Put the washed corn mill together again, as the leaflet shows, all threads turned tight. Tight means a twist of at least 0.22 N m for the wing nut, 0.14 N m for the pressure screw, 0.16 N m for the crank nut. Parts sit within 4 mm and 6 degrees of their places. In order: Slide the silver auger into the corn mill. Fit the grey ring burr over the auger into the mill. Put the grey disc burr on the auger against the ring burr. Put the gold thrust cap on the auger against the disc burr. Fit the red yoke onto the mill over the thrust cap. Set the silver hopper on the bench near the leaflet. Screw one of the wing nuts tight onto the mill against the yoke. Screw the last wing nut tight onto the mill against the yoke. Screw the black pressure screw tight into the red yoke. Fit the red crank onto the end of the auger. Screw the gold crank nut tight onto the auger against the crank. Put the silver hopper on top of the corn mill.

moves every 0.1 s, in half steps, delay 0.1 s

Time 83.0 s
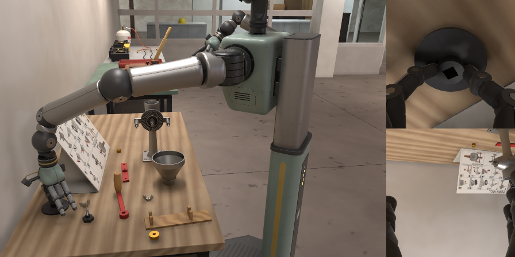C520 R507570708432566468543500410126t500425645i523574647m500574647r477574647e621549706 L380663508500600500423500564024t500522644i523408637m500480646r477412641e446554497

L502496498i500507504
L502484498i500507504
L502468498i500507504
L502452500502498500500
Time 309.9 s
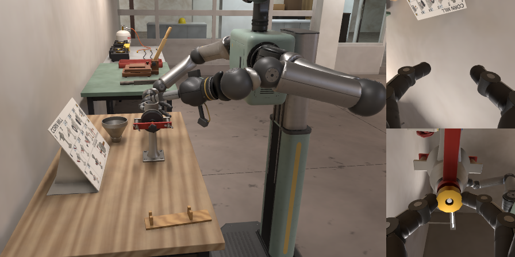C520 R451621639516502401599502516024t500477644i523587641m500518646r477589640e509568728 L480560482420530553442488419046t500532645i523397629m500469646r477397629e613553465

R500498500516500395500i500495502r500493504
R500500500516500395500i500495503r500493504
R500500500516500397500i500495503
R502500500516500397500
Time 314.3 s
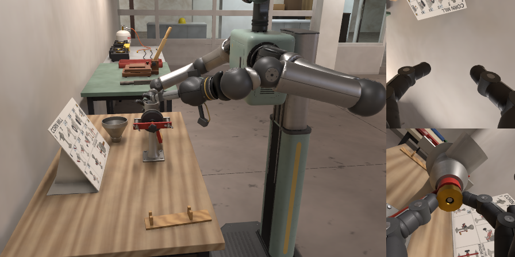C520 R450620639513497401437422494023t500478644i523577645m500519646r477577645e514581726 L480559482421530553442488419046t500532645i523397629m500469646r477397629e613554465

hold
hold
hold
Rt500523491m500464481
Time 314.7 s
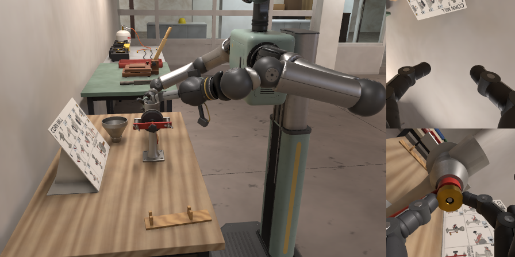C520 R450620639513497401445417495023t500478644i523577645m500519646r477577645e513580726 L480559482421530553442488419046t500532645i523397629m500469646r477397629e613554465

Rt500507498m500488496
Rt500499500m500500501
Rm500499500
Rt500499500m500499500
Rt500499500m500499499
Rt500496500i500503499m500503499r500503499
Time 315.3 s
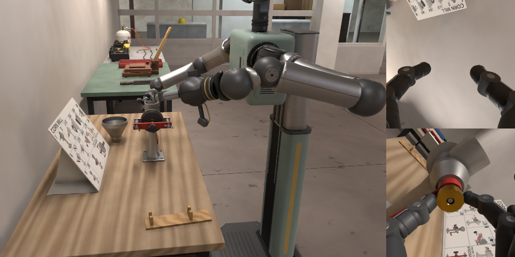C520 R451620638513497401444417495028t500476644i523577645m500522647r477577645e513581726 L480560482420530553442488419046t500532645i523397629m500469646r477397629e613554465

Rt500491500i500511495m500509499r500511494
Rt500490500i500517491m500510499r500517491
Rt500494501m500507500r500516490
Rt500498500i500513491m500502500r500514490
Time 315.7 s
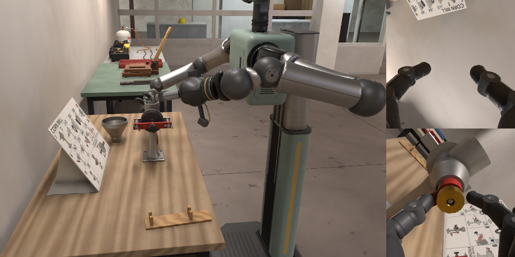C520 R451620638513497401444417495041t500469644i523586641m500528646r477586641e513581726 L480560482420530553442488419046t500532645i523397629m500469646r477397629e613554465

Rt500501501i500510492r500509493
Ri500508494r500507495
Ri500505496r500504497
Rt500501500
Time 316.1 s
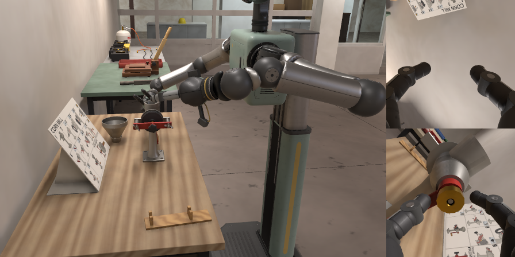C520 R451620638513497401444417495045t500468645i523600631m500530646r477601631e513581726 L480560482420530553442488419046t500532645i523397629m500469646r477397629e613554465

hold
hold
R500498512
R498498524
R497498534
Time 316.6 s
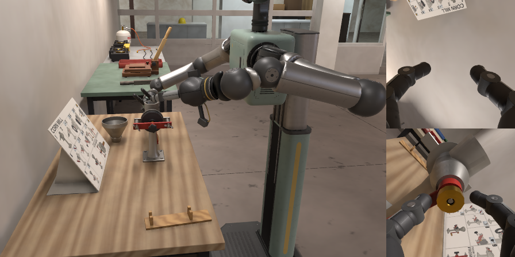C520 R451620639513497401444417495044t500468645i523603629m500530646r477602630e513580726 L480560482420530553442488419046t500532645i523397629m500469646r477397629e613554465

R496498540
R496498536
R498500526
R500500512
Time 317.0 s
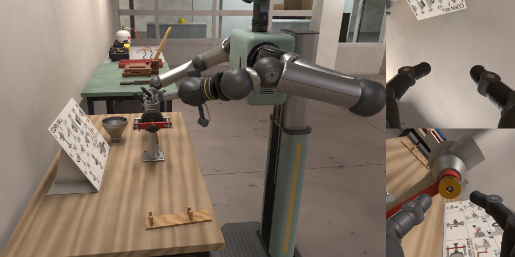C520 R449620646513497401444417495044t500468645i523602629m500530646r477602630e512577727 L480560482420530553442488419046t500532645i523397629m500469646r477397629e613554465

hold
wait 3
Rt500496501m500504501
Rt500478502m500522503
Rt500452495i500500499m500542497r500500499
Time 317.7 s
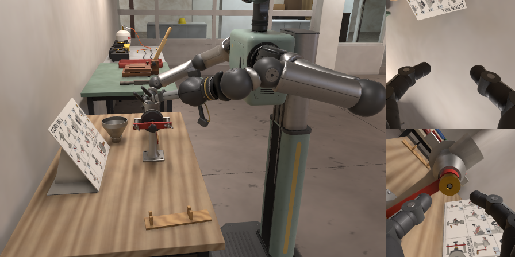C520 R449620648513497401444417495045t500468645i523602629m500531646r477602630e512577727 L480560482421530553442488419046t500532645i523397629m500469646r477397629e613554465

Rt500439484m500560486
Rt500447479m500548484
Rt500466481m500531485
Rt500482487m500516489
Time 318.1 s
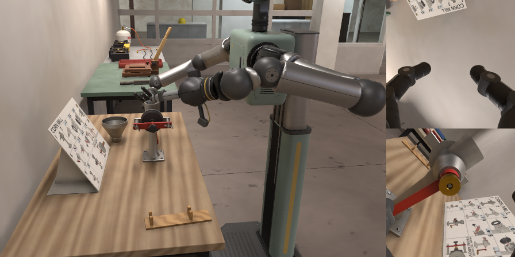C520 R449620648513497401444417495126t500415638i523602629m500587639r477599632e512577727 L480560482420530553442488419046t500532645i523397629m500469646r477397629e613554465

Rt500493495
Rt500493494
Rt500497496
R495498503502500500500t500503503i500496503m500496502r500500498
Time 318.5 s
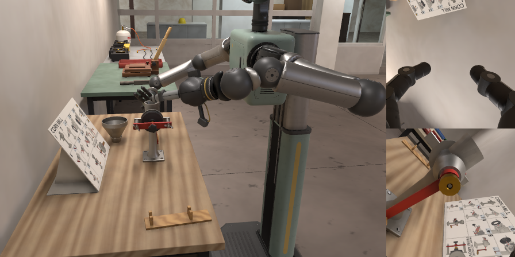C520 R449620648513497401444417495126t500399627i523602628m500602629r477598633e512577727 L480560482420530553442488419046t500532645i523397629m500469646r477397629e613554465

R483498507510500502500t500508507i500492505m500492505r500496501
R466498509520500503500t500511509i500489507m500489506r500492503
R450496510532498505500t500507505i500489507m500494503r500492503
R442494509543498509500t500506505i500495503m500495503r500498500
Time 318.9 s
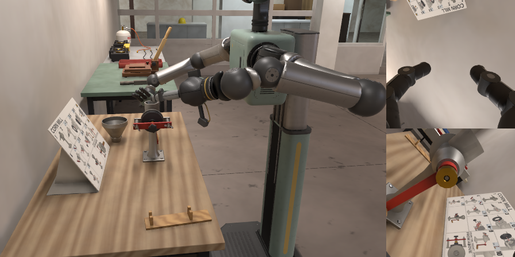C520 R445620649513505401445417489126t500404631i523595633m500595633r477594635e508573726 L480559482420530553442488419046t500532645i523397629m500469646r477397629e613554465

R436492510553496512500t500504503i500497502m500496503r500497502
R438490511557494513500t500501501i500497502m500499501r500499501
R438484511561492513500t500508504i500493504m500495503r500493504
R442482507560490515500t500501501i500499501m500498501r500498501
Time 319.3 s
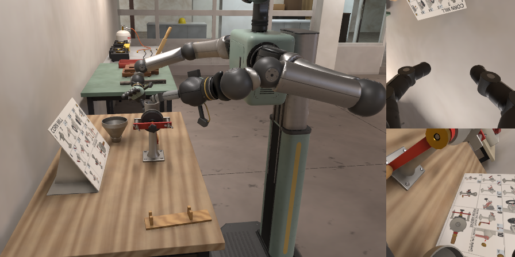C520 R431620652515540410451424458126t500409635i523589637m500590636r477589637e495559720 L480560482420530553442488419046t500532645i523397629m500469646r477397629e613554465

R444480506558488517500t500505503i500497501m500497502r500498501
R446480506558488517500t500509505i500496502m500496503r500497502e447422427
R446482506558486517500t500499499i500501499m500501499r500502499e448422421
R446482508558486519500m500501499r500502499e455432414
